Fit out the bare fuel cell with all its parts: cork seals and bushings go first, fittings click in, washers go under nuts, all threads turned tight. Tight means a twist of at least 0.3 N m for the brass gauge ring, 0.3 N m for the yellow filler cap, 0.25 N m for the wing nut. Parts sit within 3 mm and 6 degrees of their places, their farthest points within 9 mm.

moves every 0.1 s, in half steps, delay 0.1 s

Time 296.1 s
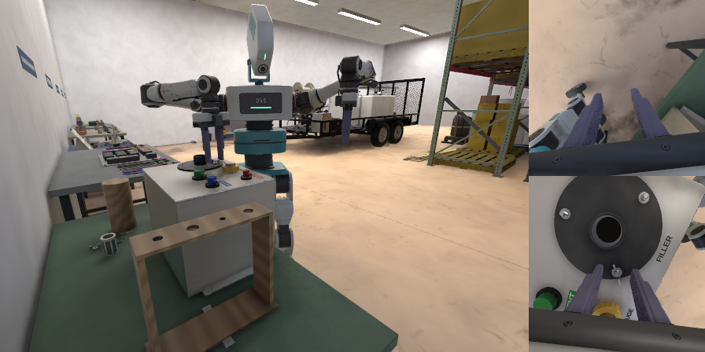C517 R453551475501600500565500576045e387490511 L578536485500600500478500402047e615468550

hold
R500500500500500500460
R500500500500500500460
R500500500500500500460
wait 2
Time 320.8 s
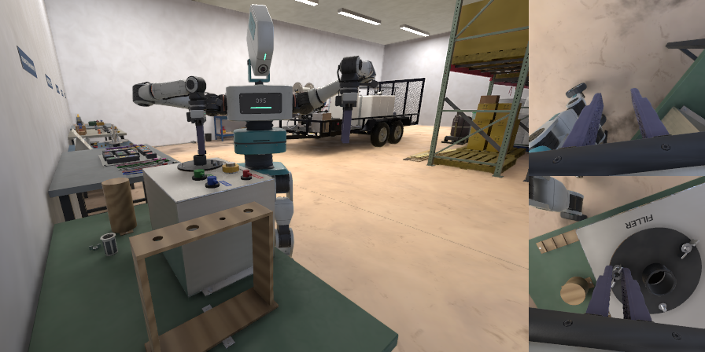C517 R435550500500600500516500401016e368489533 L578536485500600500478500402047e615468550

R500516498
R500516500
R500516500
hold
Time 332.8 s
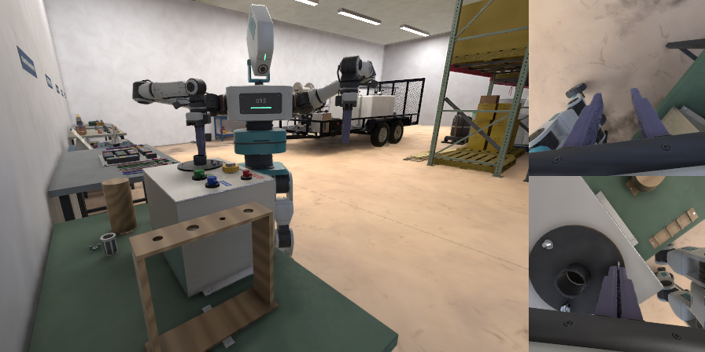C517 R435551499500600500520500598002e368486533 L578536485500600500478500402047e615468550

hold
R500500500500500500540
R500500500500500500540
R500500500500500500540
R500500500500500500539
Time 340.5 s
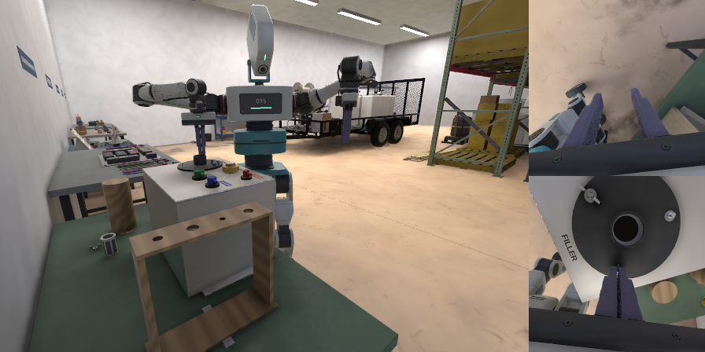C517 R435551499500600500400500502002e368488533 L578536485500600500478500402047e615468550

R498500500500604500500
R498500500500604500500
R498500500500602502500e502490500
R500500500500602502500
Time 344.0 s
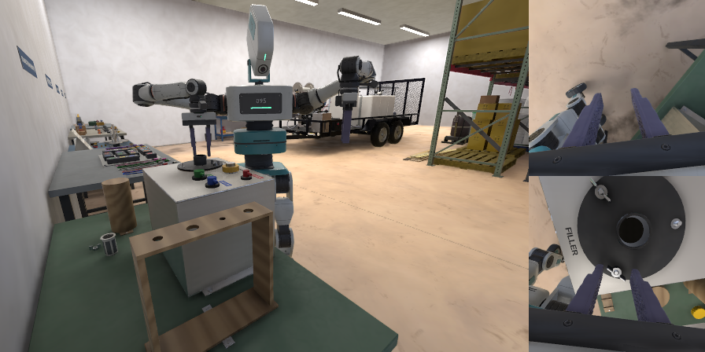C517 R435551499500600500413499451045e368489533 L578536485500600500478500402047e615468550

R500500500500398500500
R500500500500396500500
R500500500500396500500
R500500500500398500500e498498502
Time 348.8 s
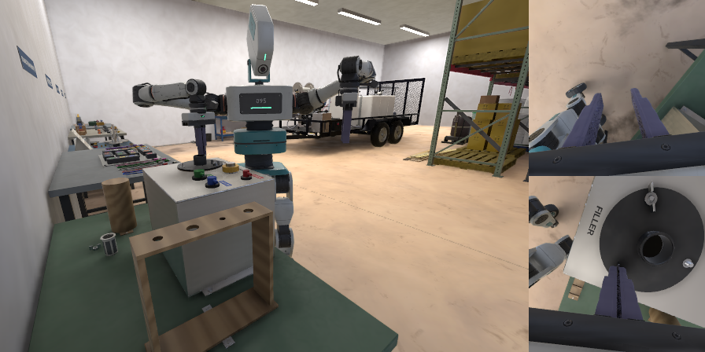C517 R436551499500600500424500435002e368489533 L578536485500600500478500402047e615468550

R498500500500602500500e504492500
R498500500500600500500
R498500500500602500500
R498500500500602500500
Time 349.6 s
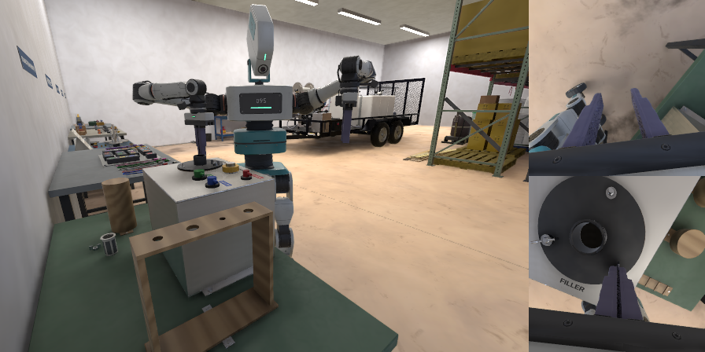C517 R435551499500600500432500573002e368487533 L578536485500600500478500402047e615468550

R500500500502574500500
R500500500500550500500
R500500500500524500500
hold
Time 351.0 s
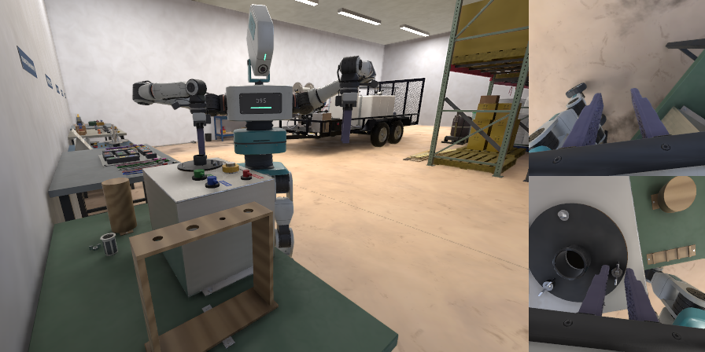C517 R435552499500600500473500596026e368487533 L578536485500600500478500402047e615468550

R498466500
R491448495
R479438490500500502507
R451446477498498504500e490488521
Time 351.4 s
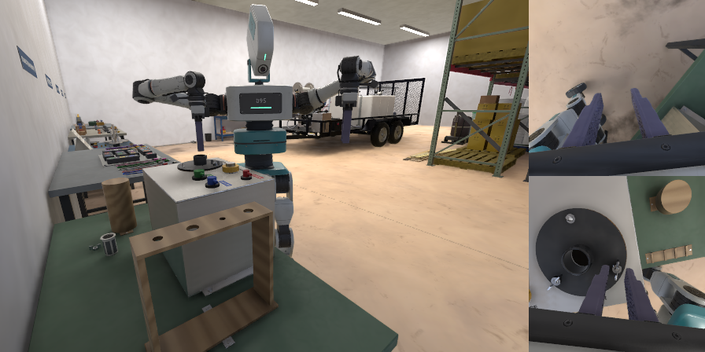C517 R433541498499600500473500596026e368485534 L578536485500600500478500402047e615468550

R422464464497496506500
R405486458497496506500
R401504457497496508500
R401514457497494508500
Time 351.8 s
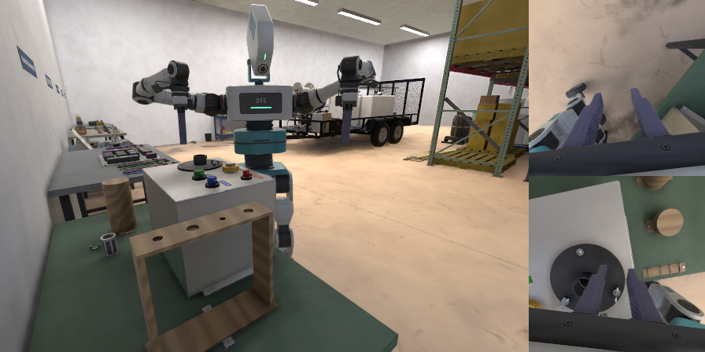C517 R414537490495600497470501595033e364487541 L578536485500600500478500402047e615468550

R403520456497494508500
R403526456495496511500
R403532458495496511500
R405536458495494511500
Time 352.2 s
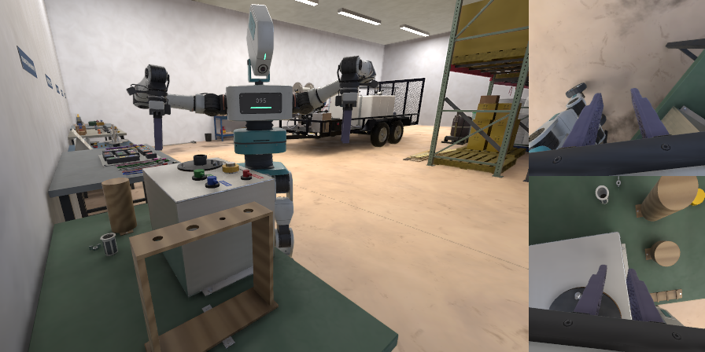C517 R393542480490599495466501594033e362492546 L578536485500600500478500402047e615468550

R409542458495494511500
R415552459495494511500
R419562461495494511500
R427572462495496511500
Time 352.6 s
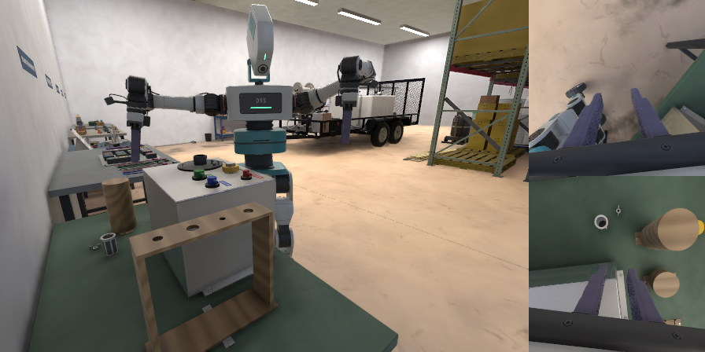C517 R375553472483598492462501593033e361495547 L578536485500600500478500402047e615468550

R434580463495496509500e502508498
R442584464495494509500e503504492
R446586466495494509500e504508485
R450590467495494509500e508510479
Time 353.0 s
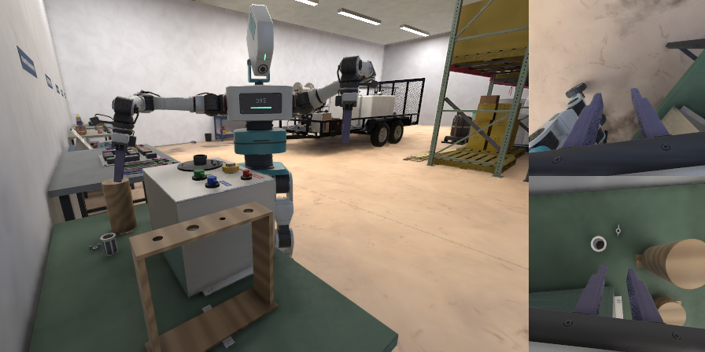C517 R361570464478597489459501591033e361497545 L578536485500600500478500402047e615468550

R453594471495494509500e509512475
R455594473495496509500e511514471
R457596475495496509500e514518466
R459598478495494509500e518520464
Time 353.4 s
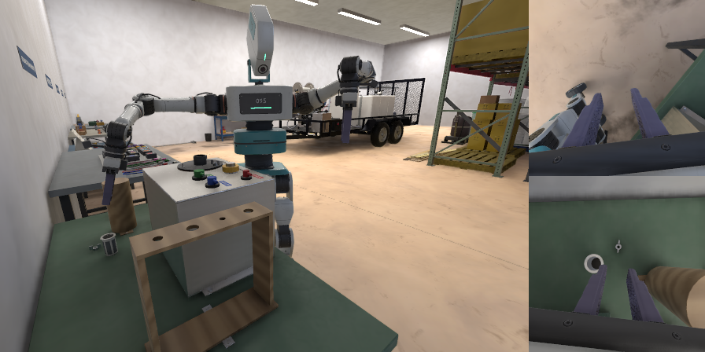C517 R351590459473595486456501590033e364500538 L578536485500600500478500402047e615468550

R462600482497494508500e523530457
R466596486497496506500
R472590487497496506500
R481570490
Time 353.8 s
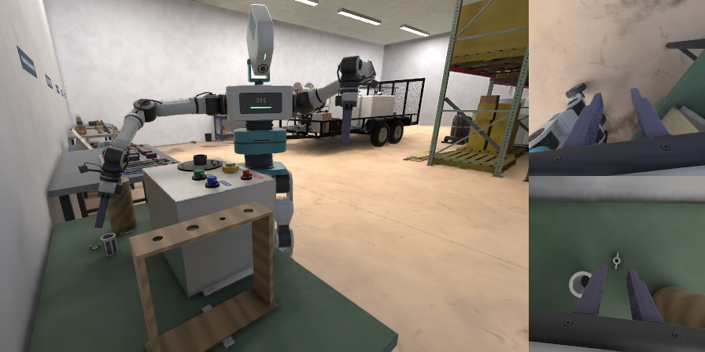C517 R343611456468593484454499589033e370507529 L578536485500600500478500402047e615468550

R489546493496498502500
R496522496
hold
R502502500
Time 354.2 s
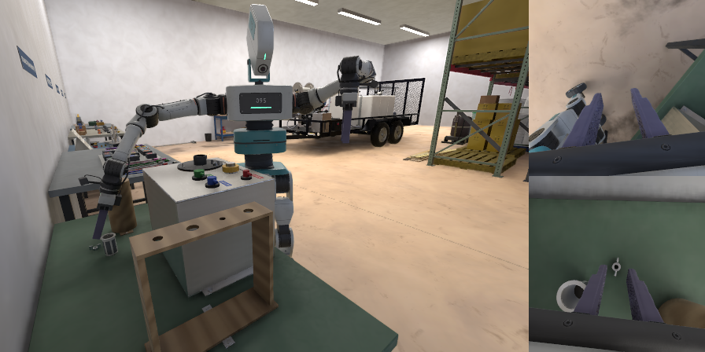C517 R341617455467593482453500588033e372510527 L578536485500600500478500402047e615468550

hold
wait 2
R496512498500502500500
R491524495500504500500
R489532493500504500500
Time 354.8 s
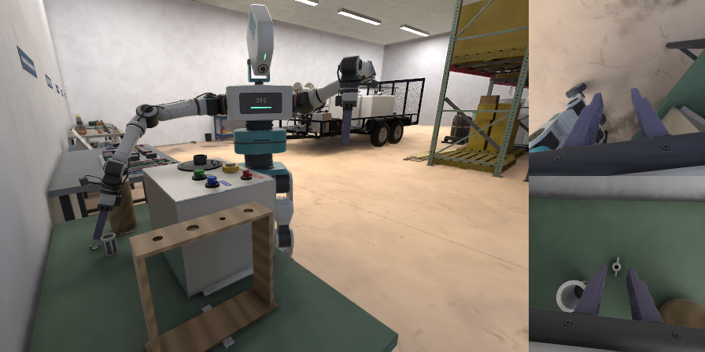C517 R341619455467593482454500589033e373513526 L578536485500600500478500402047e615468550

R487534493502504500500
R487530495
R491526495
R491524495
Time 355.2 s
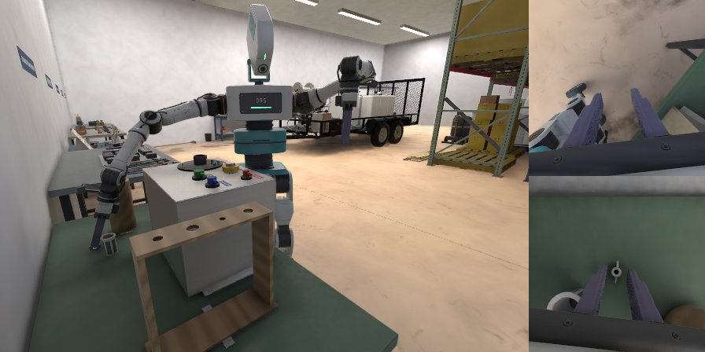C517 R338625453467593484456500590033e378519522 L578536485500600500478500402047e615468550

R493520495
R496512498
R498504500
hold
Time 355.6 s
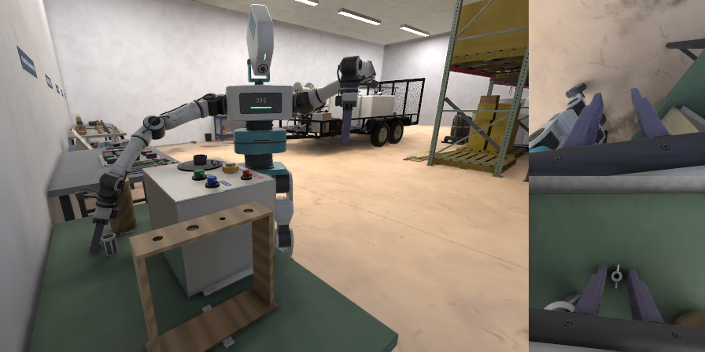C517 R337629453467593484456500590033e381523521 L578536485500600500478500402047e615468550

R500500500498500500467
R500500500
hold
hold
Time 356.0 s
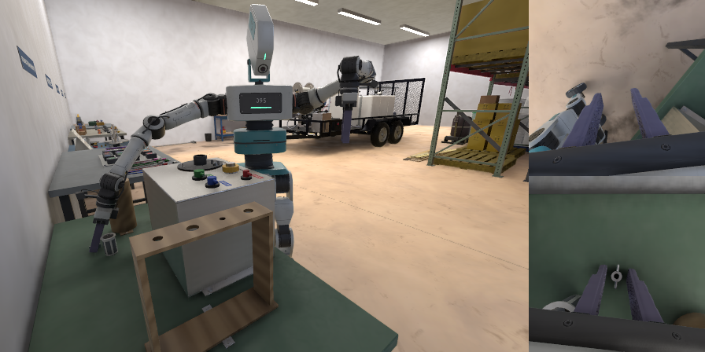C517 R337629453467593483456500590033e380522521 L578536485500600500478500402047e615468550

hold
hold
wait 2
R500484500
R500466500
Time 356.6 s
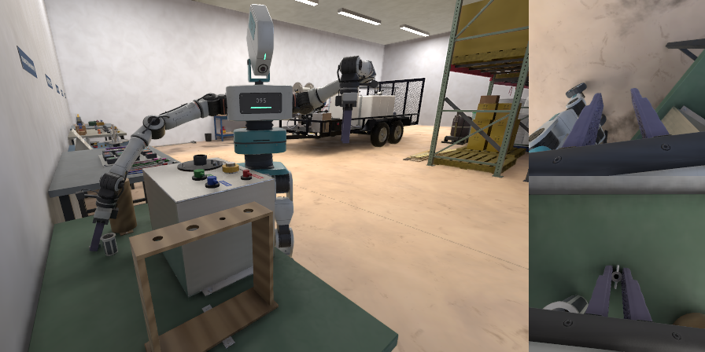C517 R337629453467593483456500590016e379521522 L578536485500600500478500402047e615468550

R502448498
R506436497502500500500
R514420496502496500500
R522408496502492500500
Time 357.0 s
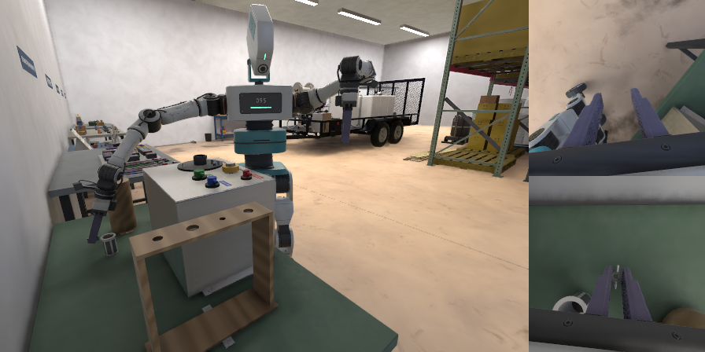C517 R338617452467593483455500589016e373511526 L578536485500600500478500402047e615468550

R530404499502490498500
R538406500502490498500e472452537
R546408501502488498500e476458537
R551412502502486498500e482470534
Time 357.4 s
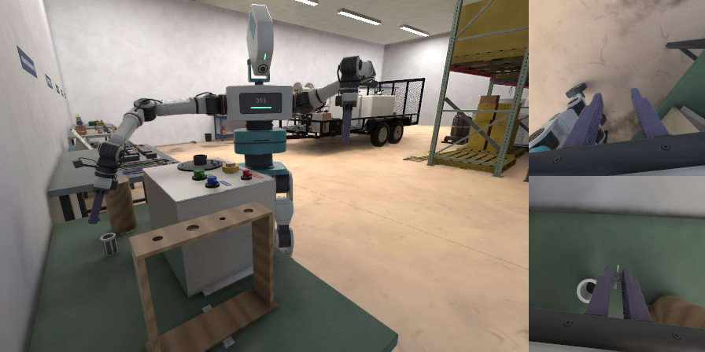C517 R345596452469593481448500586016e367501534 L578536485500600500478500402047e615468550

R555414504502484500500e485472532
R557416506502482500500
R561416503502482498500
R563418505502482498500
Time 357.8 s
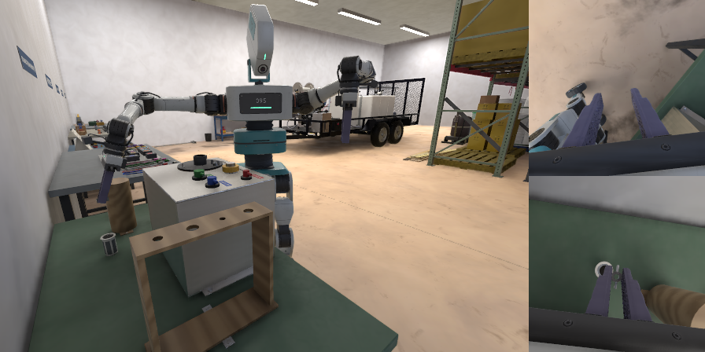C517 R357577453472593478438500578016e363496540 L578536485500600500478500402047e615468550

R565422505500482498500
R567424507500482498500
R571426508502482500500
R576430510502482500500
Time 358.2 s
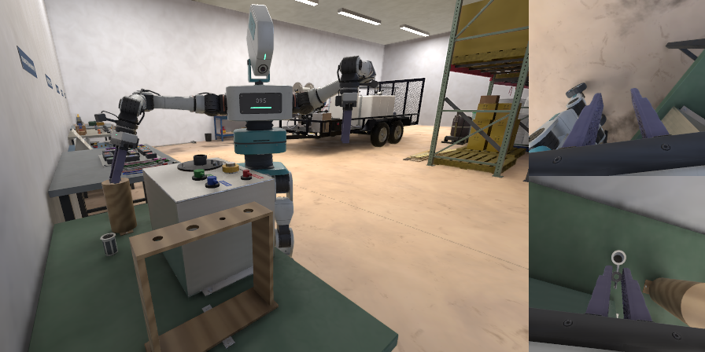C517 R371559454476593474428500569016e363493542 L578536485500600500478500402047e615468550

R582442513500482500500
R589454518500480500500
R593466524500480500500e505480493
R596478528500482498500
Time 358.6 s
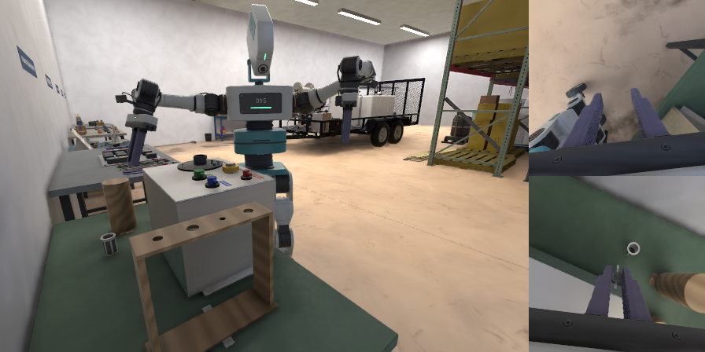C517 R390547458479593471418500558016e364490541 L578536485500600500478500402047e615468550

R596490532500482500500
R596500536500482500500
R593508536500484500500
R582510533500486498500
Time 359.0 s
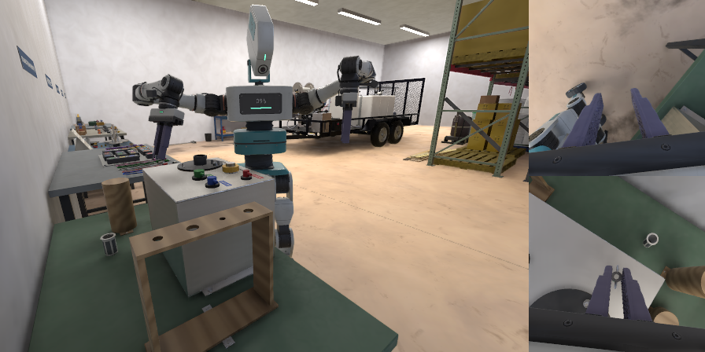C517 R411545465483593467411500547016e367487536 L578536485500600500478500402047e615468550

R561512525500490498500
R540510518500494500500
R521504508500496500500e505488493
Re500494500
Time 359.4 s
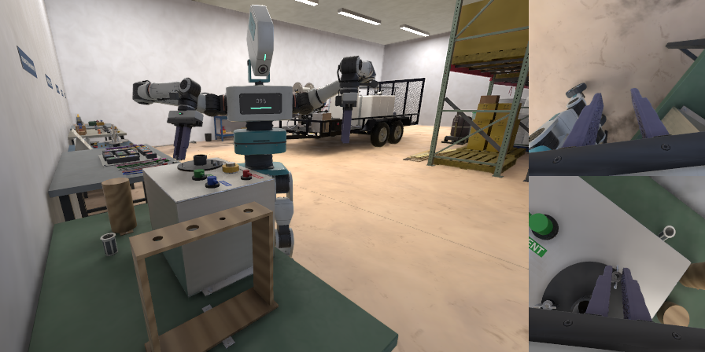C517 R423548471485593466409500541016e369486533 L578536485500600500478500402047e615468550

R500500500
hold
hold
hold
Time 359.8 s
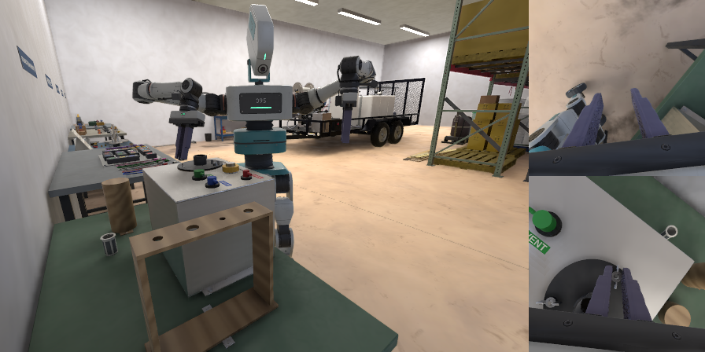C517 R423548471485593466408500540016e369486533 L578536485500600500478500402047e615468550

R498506500
R498514500
R498518498
R500516498
R500516500
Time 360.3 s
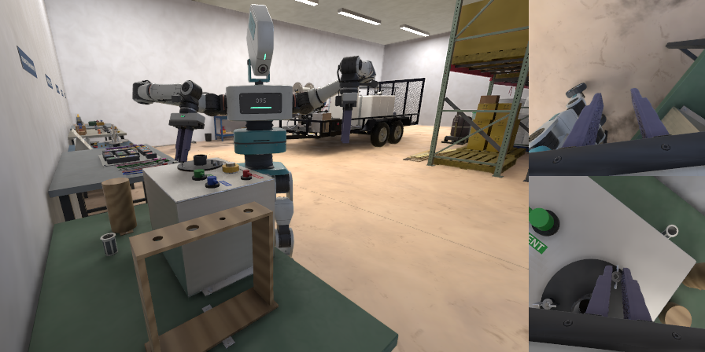C517 R422551470485593466408500540016e369487533 L578536485500600500478500402047e615468550

R500514502
R500508500
hold
hold
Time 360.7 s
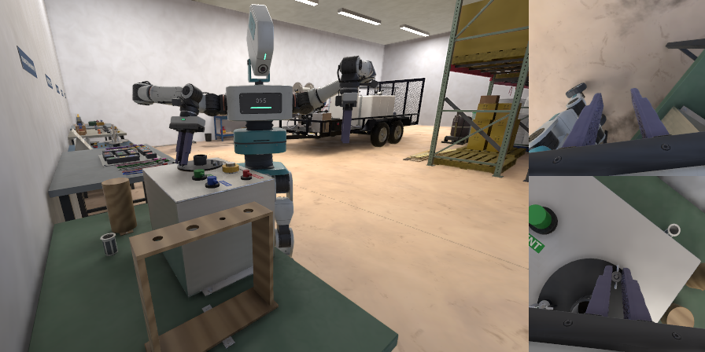C517 R423553470485593466408500540016e368487533 L578536485500600500478500402047e615468550

R500504500500500500529
hold
hold
hold
R500498500
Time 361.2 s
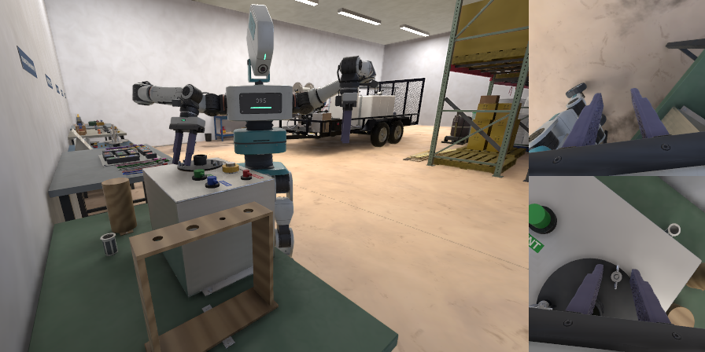C517 R423553470485593466408500540045e368488533 L578536485500600500478500402047e615468550

hold
R500498500502498500500
R500500500506496499500
R500498502510490499500
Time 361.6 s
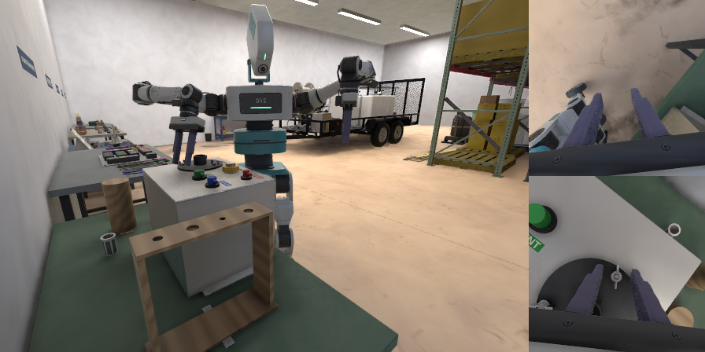C517 R423553470486593467408500539045e369487533 L578536485500600500478500402047e615468550

R500496502516482498500
R500496502520478498500
R502496502522476498500
R502496502524476497500
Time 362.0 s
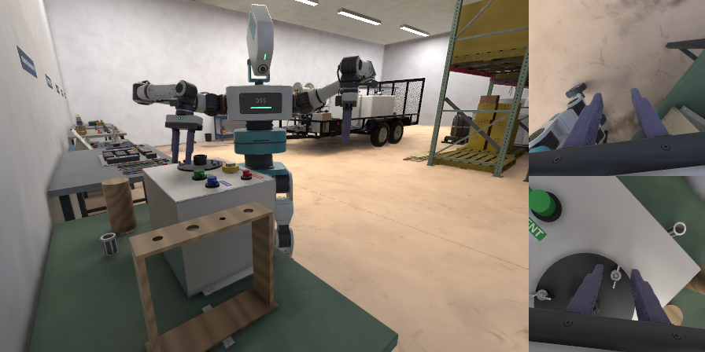C517 R423552471491597479403497524045e369487531 L578536485500600500478500402047e615468550

R502494502522474496500
R500494502521476494500
R500496502519476494500e511488489
R500496502515480494500
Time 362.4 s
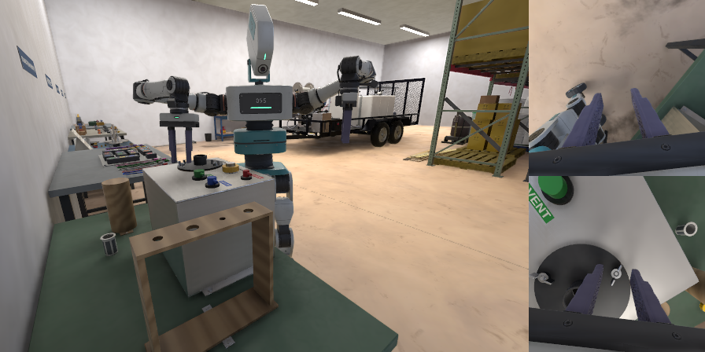C517 R423551471498600494400498505045e372485529 L578536485500600500478500402047e615468550

R500496502512486497500
R500498502508480499500
R500500500502462500500
R500500500500440500500
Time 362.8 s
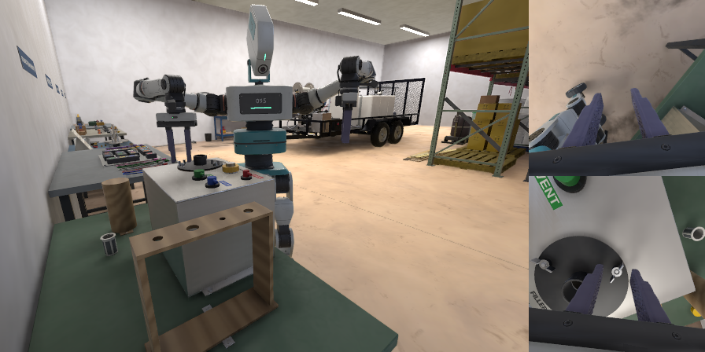C517 R423550472500600500401500486045e373485527 L578536485500600500478500402047e615468550

R500500500500418500500
R500500500500404500500
R498502500500398500500
R500500500500398500500e498500502
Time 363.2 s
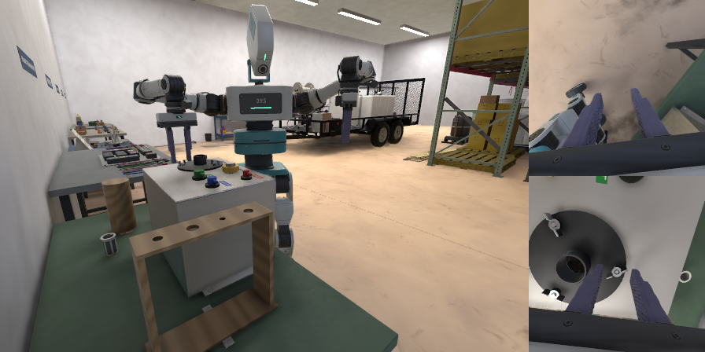C517 R423550472500600500432500427045e372487527 L578536485500600500478500402047e615468550

R500500500500400500500
R500500500500400500500
R500502500500398500500
R500500500500398500500e500500500
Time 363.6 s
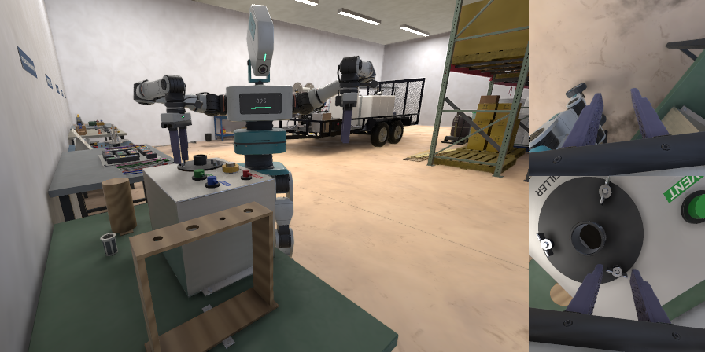C517 R423551472500600500501500400045e372488527 L578536485500600500478500402047e615468550

R500500500500398500500
R500500500500398500500
R500500500500400500500
R500500500500410500500
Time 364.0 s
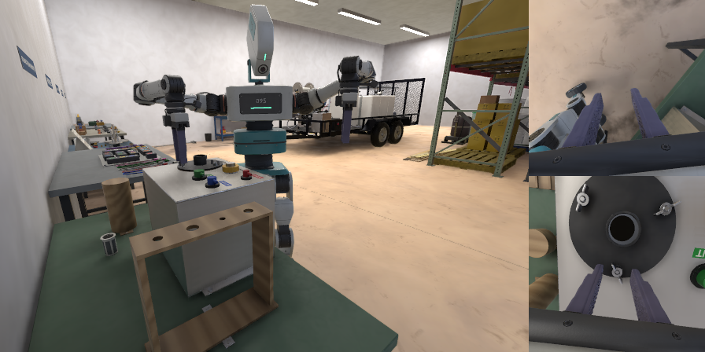C517 R423551472500600500570500429045e372488527 L578536485500600500478500402047e615468550

R500500500500426500500e502498498
R500500500500452500500
R500500500500480500500
R500500500
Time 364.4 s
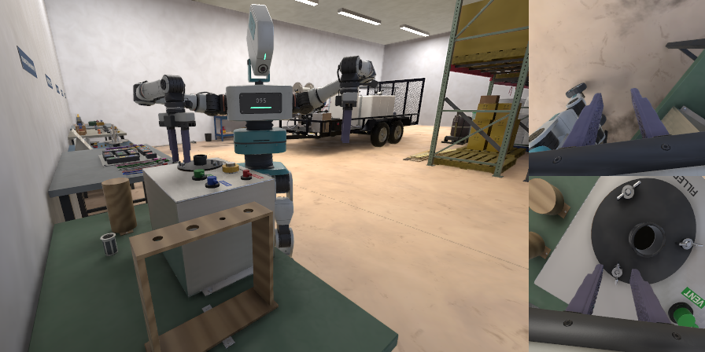C517 R423550472500600500591499460045e372488527 L578536485500600500478500402047e615468550

hold
R500500500500500500460
R500500500500500500460
R500500500500500500460
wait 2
R500500500500500500472
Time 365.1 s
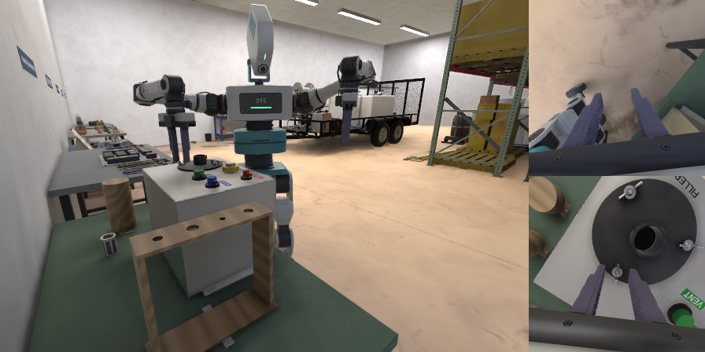C517 R423550472500600500592500460017e372488527 L578536485500600500478500402047e615468550

hold
hold
hold
hold
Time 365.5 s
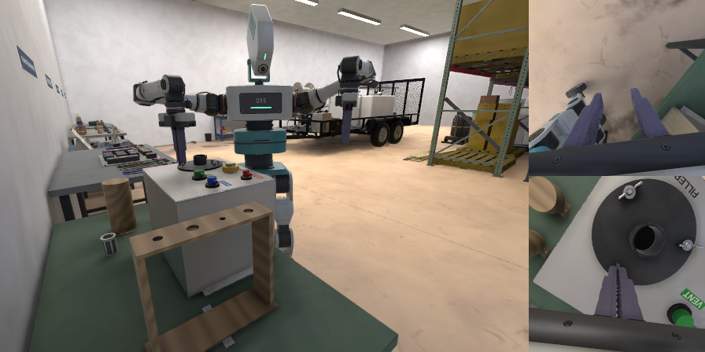C517 R423550472500600500592499460002e372488527 L578536485500600500478500402047e615468550

R500500500500514502500
R498500500500536502500
R498500500500562500500
R498500500500588500500
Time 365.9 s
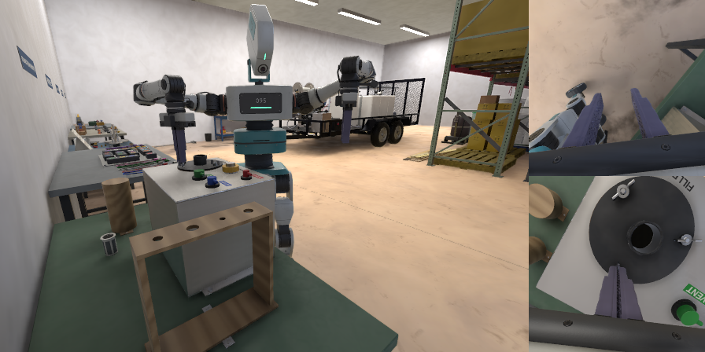C517 R423550472500600500583500444002e372488527 L578536485500600500478500402047e615468550

R500500500500602500500e500492502
R500500500500606500500
R500500500500606500500
R498500500500606500500
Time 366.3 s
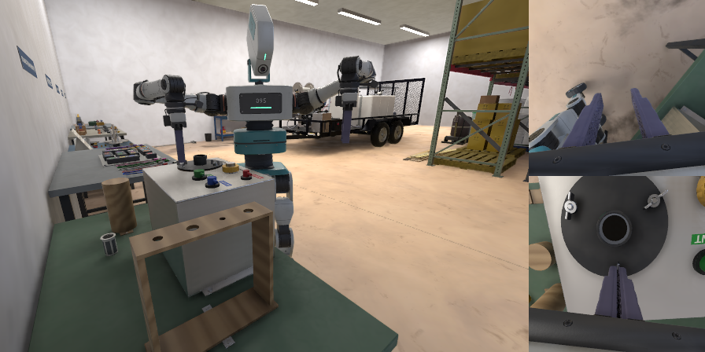C517 R423551472500600500522500402002e372487527 L578536485500600500478500402047e615468550

R498500500500606500500e500494502
R498500500500606500500
R500500500500606500500
R500500500500606500500
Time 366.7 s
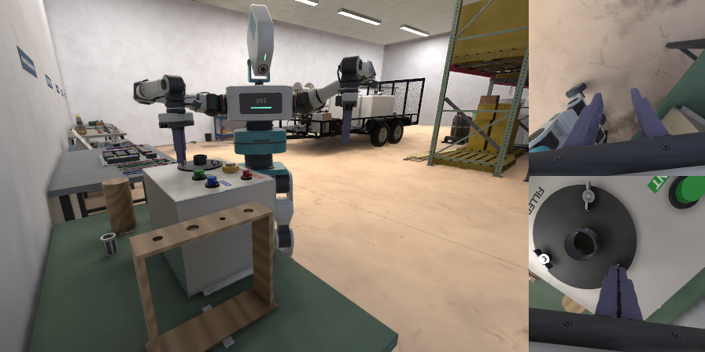C517 R423551472500600500445500416002e373487527 L578536485500600500478500402047e615468550

R500500500500604500500e500492502
R498500500500604500500
R498500500500606500500
R498500500500606500500
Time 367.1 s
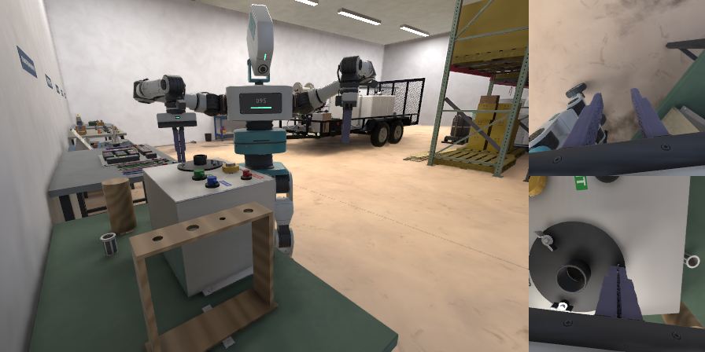C517 R423551472500600500402500479002e373486527 L578536485500600500478500402047e615468550

R500500500500606500500e500492502
R500500500500606500500
R500500500500606500500
R498500500500606500500
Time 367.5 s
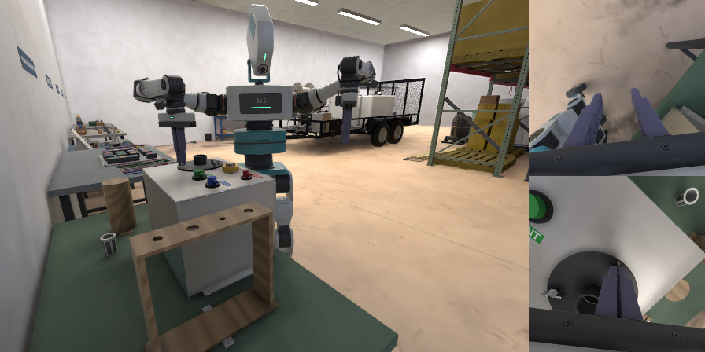C517 R423551472500600500417500556002e373485527 L578536485500600500478500402047e615468550

R498500500500606500500e500494502
R500500500500606500500
R500500500500606500500
R500500500500606500500
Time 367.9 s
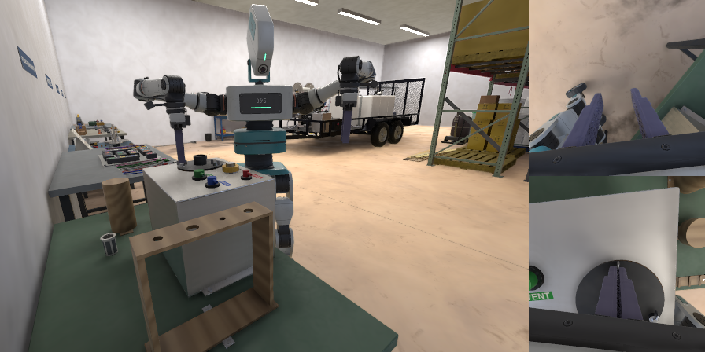C517 R423551472500600500482500598002e373484528 L578536485500600500478500402047e615468550

R500500500500594500500e504488500
R498500500500576500500
R500500500500550500500
R500500500500522500500
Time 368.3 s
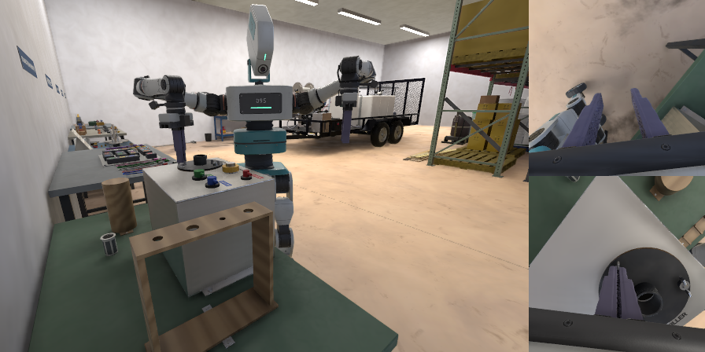C517 R423551472500600500544500590002e373482528 L578536485500600500478500402047e615468550

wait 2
R500500500500500500540
R500500500500500500540
R500500500500500500540
R500500500500500500540
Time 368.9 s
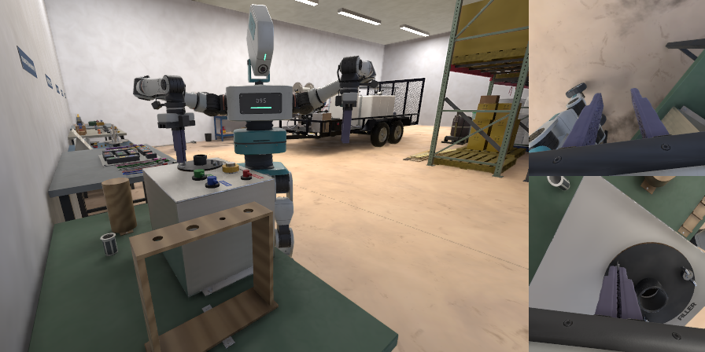C517 R423551472500600500549500587002e373482528 L578536485500600500478500402047e615468550

R500500500500500500534
hold
R500500500500496500500
R500500500500476500500
